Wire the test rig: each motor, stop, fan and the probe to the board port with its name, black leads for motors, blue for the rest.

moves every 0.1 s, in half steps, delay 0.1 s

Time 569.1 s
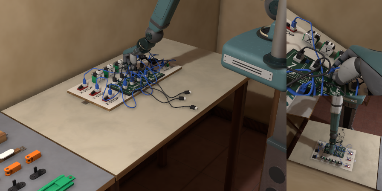C529 R484705675489599495432496574000t512538623i516557625m507545563e546579631

R497512496504490493500t508536481i508463478m500500501
R496502498508482489500t506518492i504480490m500500502
R496496498507484490500t503497500i500501499m500499506
R496490498t502490501i499509500m500499510
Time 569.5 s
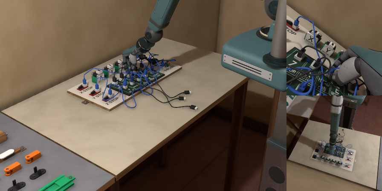C529 R484705675493600497428497569000t513537624i516557625m507545563e546578631

R499474497t502489501i499511500m499499510
R499458497t502490501i499510501
R502440496t501496500i500504500
R506426492499498497500t499500500i500500501
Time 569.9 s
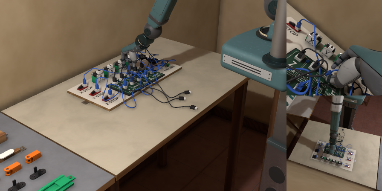C529 R483700675495600499426497567014t515527624i515567625m506544574e547574630

R519412481501492494500t499502500i500499500
R535410464506486489500i500499500
R554434445508478486500
R571466431509470482500
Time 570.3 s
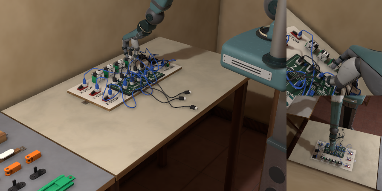C529 R487683671498600500422499563014t515527624i515567626m506544575e552558625

R577490423511468479500
R577498423510466481500
R575502422510466481500
R577506423509466480500
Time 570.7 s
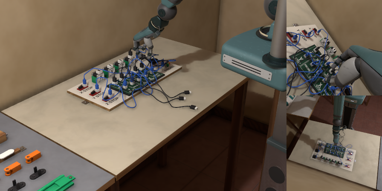C529 R502679657510599509411505545013t515527625i515567626m506544575e557546619

R576514425509466480500
R573522426509464482500
R571532427509464482500
R573542428508466484500
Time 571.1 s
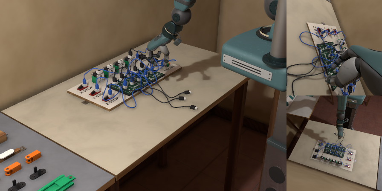C529 R518681642519596520404514523013t515527625i515567626m506544575e559541614

R572548429508466484500
R571548431508464484500
R569550430508464484500
R568548432508464486500
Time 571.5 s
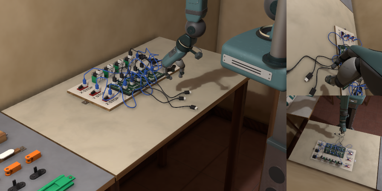C529 R533690629523592531403524499013t515527625i515567626m506544575e554545613

R564548435507464488500
R562544438507464488500
R552536449506470489500
R539528462503476490500
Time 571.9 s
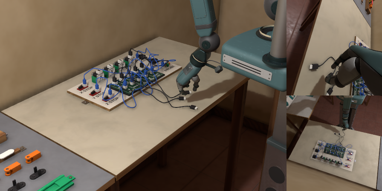C529 R547699616521588542409533476013t515527625i515567626m506544575e545556612

R520516479
hold
R501500498500500500500
hold
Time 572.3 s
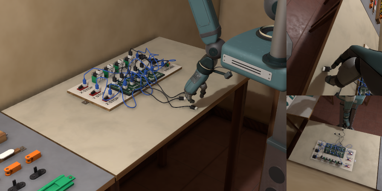C529 R552703611520587546413537467013t515527625i515567626m506544575e541561611

Rt500505500i500495500
R498502499497508501500
R498504499494516503500t500505500i500494500
R498504499492526507500t500505500i500494500
R496504498490530510500t500505500i500494500
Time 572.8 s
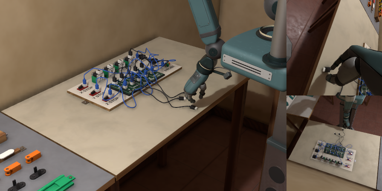C529 R552703611522588543411536471006t515531625i516562626m506544575e541561611

R496506498491532513500t500505500
R496506498491532513500t500503499i500496499m500500499
R498506499489532512500t500507498i501492498m500500497
R498506499489532512500t500501500i500499500m501500500
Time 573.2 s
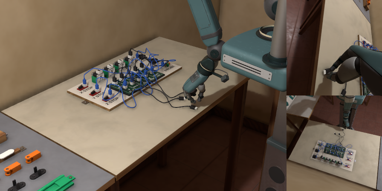C529 R551705610523592532404527489000t515537624i516557626m506544575e540564612

R498506499489532512500m500500501
R499506497489532512500
R499506497490530515500
R498506499490530515500
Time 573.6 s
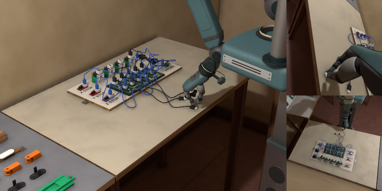C529 R551706609521596519402519510000t515538624i516555626m506544574e540567614

R498506499487532511500
R498506499485532510500
R498506499485532510500
R500508500487530511500
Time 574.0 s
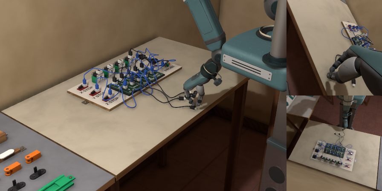C529 R550707608515599507405512530000t515538624i516555626m506544575e539571616

R498506499488526510500
R501506498492520507500
R500514500496510507500
R500522500501504507500
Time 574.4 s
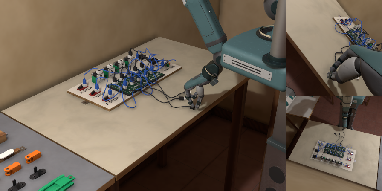C529 R550709607509600496412509546000t515538624i516555626m506544575e538574618

R500520500
R504514500
R510506507500504500500
R518502514499508497500
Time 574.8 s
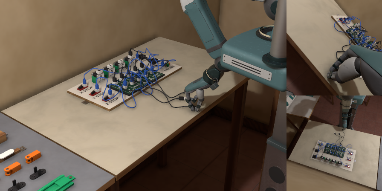C529 R550712607506600497413507548000t515538624i516555626m506544575e537580619

R518500517499510497500
R515500515498508499500
R512502516500508500500i500501500
R510500515502508501500
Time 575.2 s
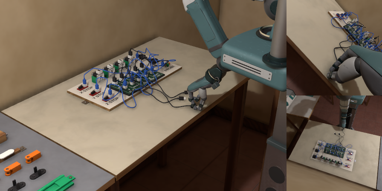C529 R553713610506600496416508553000t515538624i516555626m506544575e540581623

R509500516503508504500
R507498517502506501500
R503482511497504494500
R501466503490500485500
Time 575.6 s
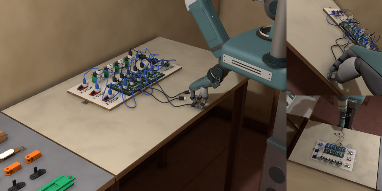C529 R555713613505600496418506557000t515538624i516556625m506544575e542581627

R501470498
R501486498497500494500
hold
hold
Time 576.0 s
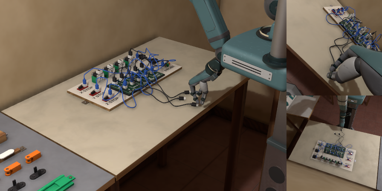C529 R555708613512599492419514557000t515538624i516556626m506544575e544571625

R502500505496510503500t500494500i499506500
R504498509494520503500t500487500i499513500
R506498514491526504500
R508496515491530504500t500491500
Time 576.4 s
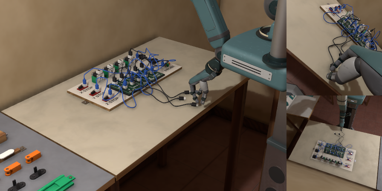C529 R555708614510599489423515562004t515533624i516560625m506544575e545571626

R508496515490532506500
R508496515490532506500
R507498517490530506500
R508496518490530506500
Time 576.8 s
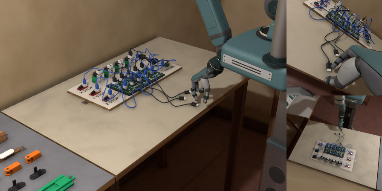C529 R556707616503598480437517576017t515525624i515569626m506544575e549570630

R509496516490530506500
R509496516490530506500
R508498515491528504500
R507498513493524505500
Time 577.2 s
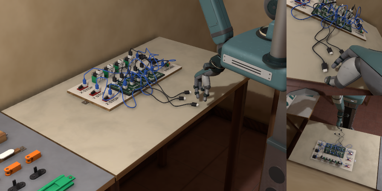C529 R557706619494596473454521586017t515524624i515569626m506544575e552569634

R505498507495516504500
hold
hold
hold
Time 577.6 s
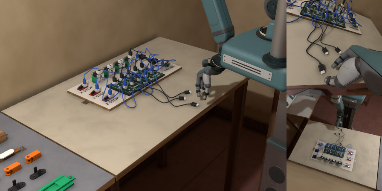C529 R558706621488595471465523591017t515524624i515569626m506544575e554568635

R497502501498510504500t500501500
R494502499495520509500
R492504498492526514500
R492502498495528518500
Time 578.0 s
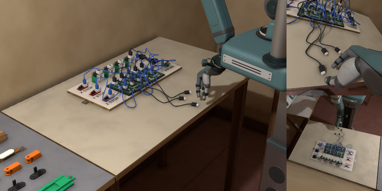C529 R557706621483594470470524592016t515525624i515569626m506544575e554569635

R495504497502524522500
R497502496510516524500
R500502496515508526500
R501502494519506528500
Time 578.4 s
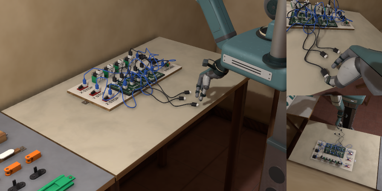C529 R555706621466591475482520596016t515525624i515569626m506544575e552577637

R500504496516510529500
R497506496510514532500
R496508495505516532500
R496510495503514533500
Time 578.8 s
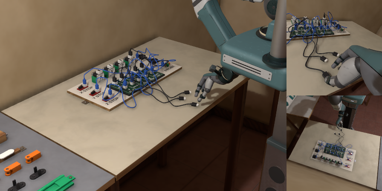C529 R554707620447584487486506599016t515525624i515569626m506544575e549594638

R495516497505510530500
R492524498507506524500
R492528498506502514500
R489528499502498505500
